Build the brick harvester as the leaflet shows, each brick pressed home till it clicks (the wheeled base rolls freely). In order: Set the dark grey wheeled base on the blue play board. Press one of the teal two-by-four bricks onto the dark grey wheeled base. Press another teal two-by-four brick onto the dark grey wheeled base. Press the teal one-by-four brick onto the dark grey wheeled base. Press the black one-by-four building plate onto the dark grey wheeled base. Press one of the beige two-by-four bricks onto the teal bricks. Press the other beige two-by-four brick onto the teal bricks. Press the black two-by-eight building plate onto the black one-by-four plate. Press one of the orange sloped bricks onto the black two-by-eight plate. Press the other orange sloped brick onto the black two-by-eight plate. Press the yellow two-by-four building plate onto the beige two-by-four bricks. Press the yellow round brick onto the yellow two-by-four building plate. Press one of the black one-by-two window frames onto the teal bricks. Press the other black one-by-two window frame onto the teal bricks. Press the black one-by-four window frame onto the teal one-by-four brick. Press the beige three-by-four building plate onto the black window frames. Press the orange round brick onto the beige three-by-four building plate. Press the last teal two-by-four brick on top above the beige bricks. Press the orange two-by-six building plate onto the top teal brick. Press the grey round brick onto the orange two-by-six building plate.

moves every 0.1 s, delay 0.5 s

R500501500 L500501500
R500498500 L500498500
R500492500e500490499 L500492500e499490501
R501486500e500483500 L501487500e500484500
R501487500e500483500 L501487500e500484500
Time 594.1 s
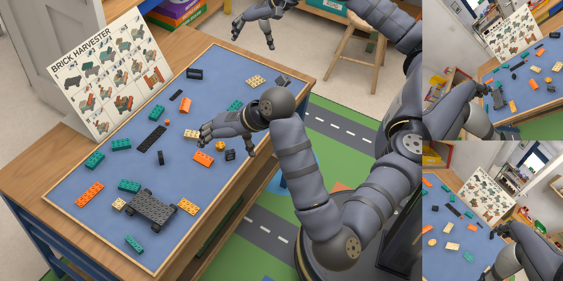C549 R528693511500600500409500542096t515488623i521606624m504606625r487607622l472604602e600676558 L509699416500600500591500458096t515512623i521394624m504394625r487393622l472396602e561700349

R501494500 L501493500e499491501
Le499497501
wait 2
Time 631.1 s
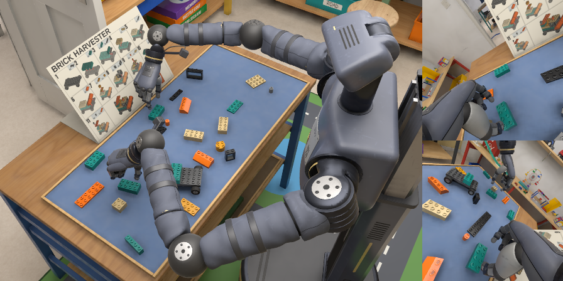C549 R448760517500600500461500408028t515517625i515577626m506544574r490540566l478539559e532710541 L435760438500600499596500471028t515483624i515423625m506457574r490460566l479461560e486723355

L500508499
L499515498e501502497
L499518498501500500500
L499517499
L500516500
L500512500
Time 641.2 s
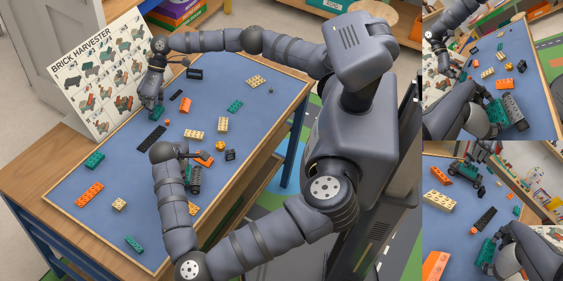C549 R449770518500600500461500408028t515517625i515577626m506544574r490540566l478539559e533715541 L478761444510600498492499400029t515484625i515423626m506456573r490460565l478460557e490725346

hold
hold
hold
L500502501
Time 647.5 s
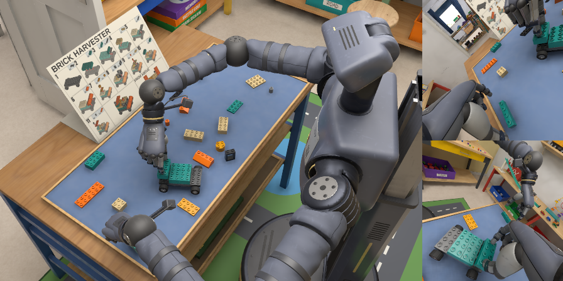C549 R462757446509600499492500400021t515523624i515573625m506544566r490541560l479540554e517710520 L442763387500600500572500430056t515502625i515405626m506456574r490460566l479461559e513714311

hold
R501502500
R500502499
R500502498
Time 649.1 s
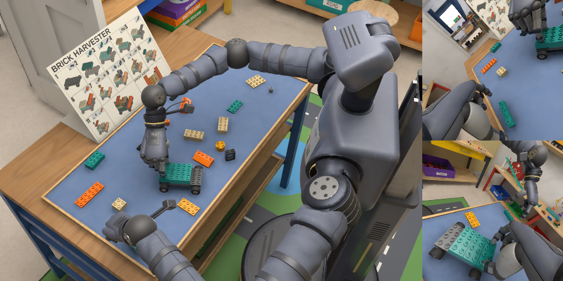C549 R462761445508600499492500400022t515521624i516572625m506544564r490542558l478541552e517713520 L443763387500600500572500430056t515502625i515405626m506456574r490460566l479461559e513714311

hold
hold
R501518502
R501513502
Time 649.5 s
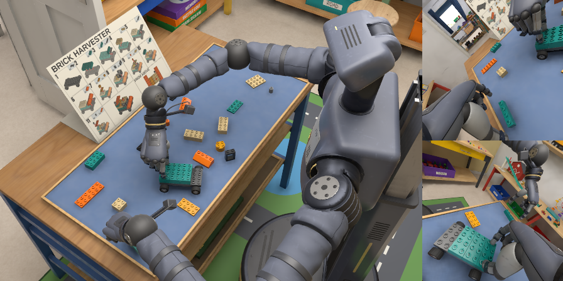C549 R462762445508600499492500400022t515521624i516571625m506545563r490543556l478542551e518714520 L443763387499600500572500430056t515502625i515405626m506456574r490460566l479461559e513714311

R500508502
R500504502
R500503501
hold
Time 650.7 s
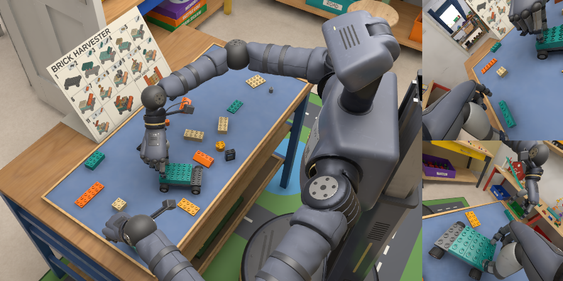C549 R462762445508600499492500400021t516522625i516572625m506545563r490543556l478542551e518714520 L442763387500600500572500430056t515502625i515405626m506456574r490460566l479461559e513714311

R500500500t500495500r500500502 L501514500
R500498500m500500501r500500502l500500502
R500495500t500499500r500500502 L500503500
R500487500t500501500r500500502l500500502
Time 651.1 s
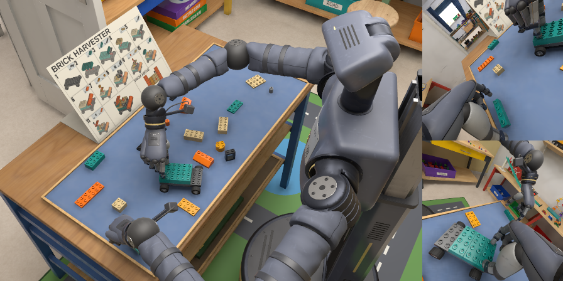C549 R462762445509600499492500400021t515521624i515572625m506544567r490541559l478541553e518714520 L444768388501600500572500431056t515502625i515405626m506456574r490460566l479461559e513716311

R500480500r500500502
R500485500
Rl500499501
hold
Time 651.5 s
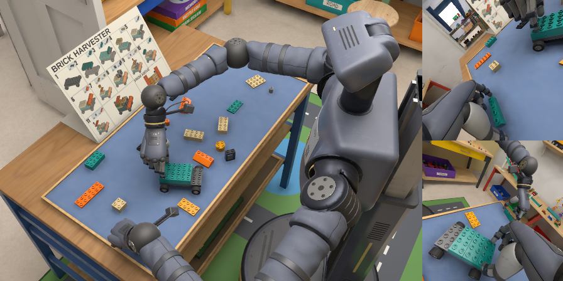C549 R462761445509600499492500400029t515516624i515577625m506543574r490540563l479540557e517713520 L444774388501600500572500431056t515502625i515405626m506456574r490460566l479461559e513717311

hold
hold
R501502513500502500500t500499500i500501500l501500500 Lt500497500i500502500
R501503529501504501500 Lt500496500i500503500
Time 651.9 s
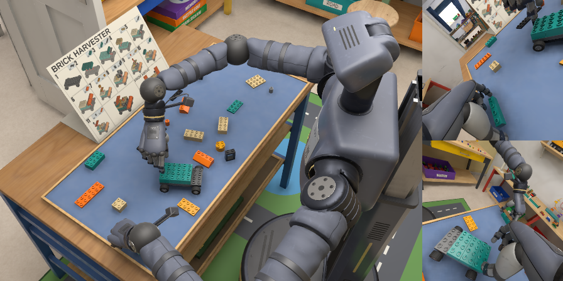C549 R462754445508600499492500400028t515517624i515577625m506543574r490540566l478540559e517710521 L444774388500600500572500431056t515502625i515405626m506456574r490460566l479461559e513717311

R501504546501507501500e518496531
R501504558500509501500e526496538 Lt500497500i500503500
R501504565500510502500e529499538 Lt500497500i500503500
R501505567501510502500e529499534 Lt500497500
R501505568501510501500e530500530 Lt500497500i500503500
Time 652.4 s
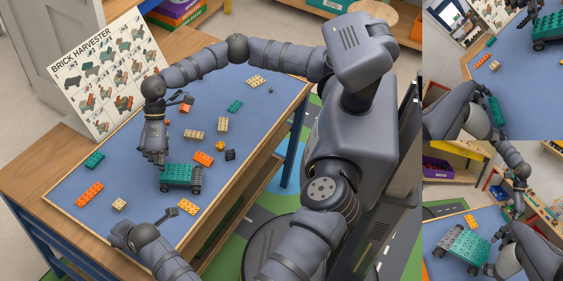C549 R462755449508600500490500401028t515517624i515577625m506543574r490540566l479539559e518710522 L444774388501600500572500431054t515500625i515406626m506456574r490460566l479461559e513717311

R501505568501510501500e529500526 Lt500497500i500503500
R501505568501510501500e529497523 Lt500497500
R501505568501510501500 Lt500497500i500503500
R501505567501510502500 Lt500497500i500503500
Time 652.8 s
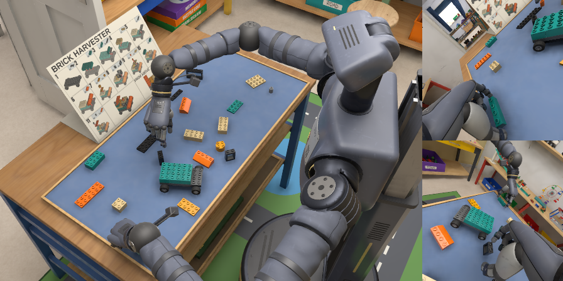C549 R462756475505600499476501403029t515516624i515577625m506543574r490540566l479539559e529709538 L444774388500600500572500431048t515497625i515410626m506456574r490460566l479461559e513717311

R501505567501511502500 Lt500497500
R501505565500510501500e516497509 Lt500497500i500503500
R501507558500508501500 Li500503500
R500511538501506501500 Lt501487499i501513499m500500497r500499498l500500498
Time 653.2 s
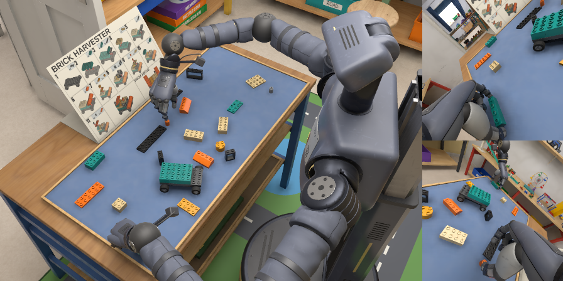C549 R463758506503600500461501408029t515516624i515577625m506543574r490540566l479539559e542709550 L444774388501600500572500431043t515493625i515413626m506456574r490460566l479461559e513717311

R500515518 Lt501477497i502523497r500500497
R500511505 Lt501475496i502525496m500500497l501500497
Lt501473495i502527495m500500497r500500497
Lm500500497r500500497l501499498
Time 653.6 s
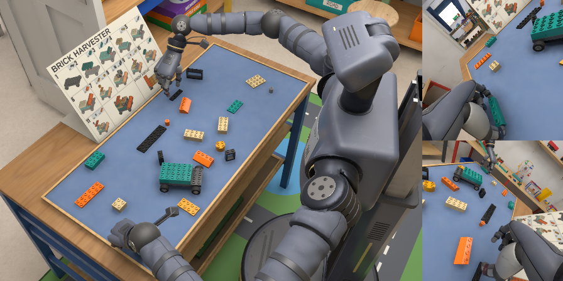C549 R463760535501600499447500415029t515516624i515577625m506543574r490540566l479539559e550710555 L444774388501600500572500431041t515491625i515415626m506456574r490460566l479461559e513717311

Lm500500497r500500497l500500498
L500500500t502473496m500500497r500500497l500500498
L500492500
L502482502m500500497r500499497l500499498
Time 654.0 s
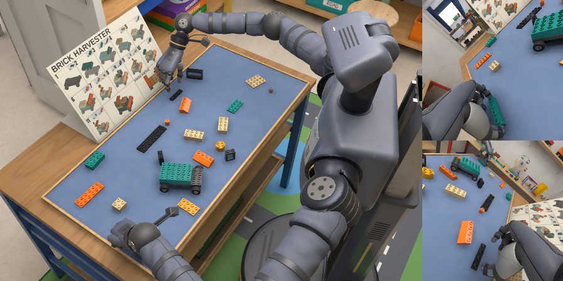C549 R463764543501600500444500417029t515516624i515577625m506543574r490540566l479539559e551711556 L444774388501600500572500431038t515489624i515417625m506456571r490460563l479461557e513718311

L510478514500506500500
L519479527499512500500m500500497l500499498
L527484537499517500500m500499498r499499499
L532489543500520500500
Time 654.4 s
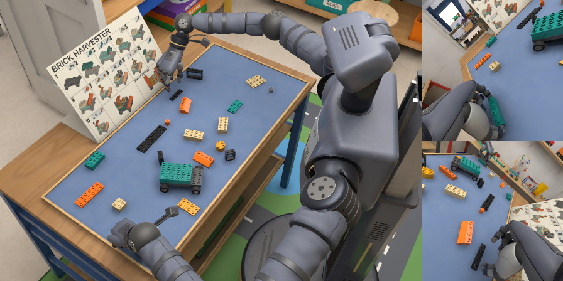C549 R463764542501600500444501417029t515516624i515577625m506543574r490540566l479539559e551711556 L444773388501600500572500431038t515489624i515417625m506456567r491460560l479460554e513718311

L534491546500521500500
L534492546500521500500r500499499l500499499
L534492546500521500500e478503526
L534492546501521499500e477501529
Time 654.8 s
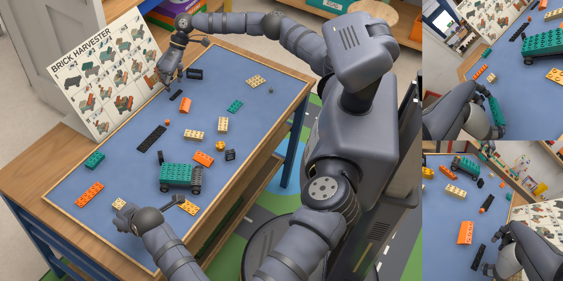C549 R463764542500600500444501417029t515516624i515577625m506543574r490540566l479539559e551711556 L449764396500600499563499422038t515490624i515417625m506456564r491459557l479459552e511716312

L534492546501521499500
L533492545500520500500
L530494541500518500500
R500501501 L525498535500516500500
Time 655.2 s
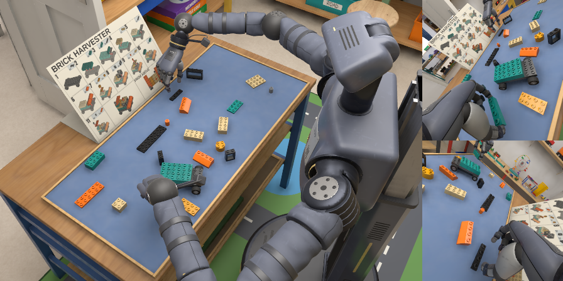C549 R463764542501600500444501417029t515516624i515577625m506543574r490540566l479539559e551711556 L464759417499600499535499406038t515490624i515417625m506455563r490458556l478459551e504719320

L515507520500510500500
L505514506
L500512500
hold
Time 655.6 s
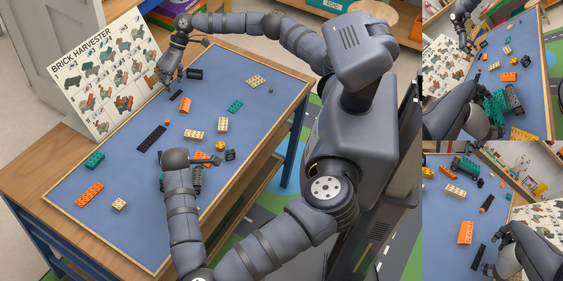C549 R463764542501600500444501417029t515516624i515577625m506543574r490540566l479539559e551711556 L479755437499600499505499400038t515490624i515417625m506455563r490458556l478458551e494720334

hold
hold
L500502499500500498500
L500503498500500497500
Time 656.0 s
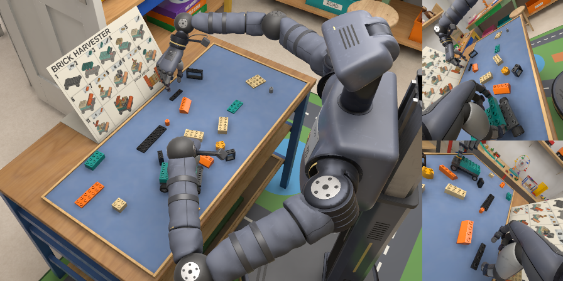C549 R463764543500600500444501417029t515516624i515577625m506543574r490540566l479539559e551711556 L484758444500600499492499400038t515490624i515417625m506455563r490458556l478458551e490723343

L500503498
L501503500
L501504500
L500505500
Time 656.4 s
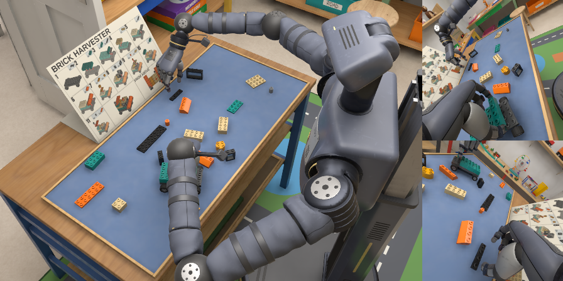C549 R463764543500600500444501417029t515516624i515577625m506543574r490540566l479539559e551711556 L484759444500600499493499400038t515490624i515417625m506455563r490458556l478458551e490724343

L499507500
L499508500
L499509500
L500508500
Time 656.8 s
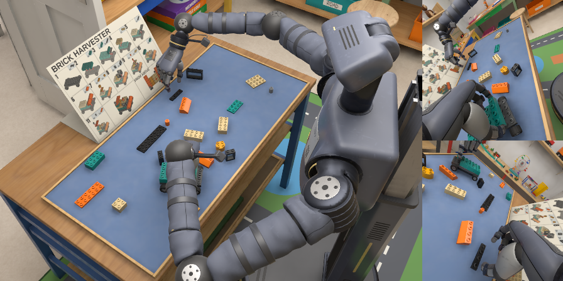C549 R463764543501600500444501417029t515516624i515577625m506543574r490540566l479539559e551711556 L485760444502600499493499400038t515490624i515417625m506455563r490458556l478458551e490724343

L500506501
L499504501
L499503500
L499503500
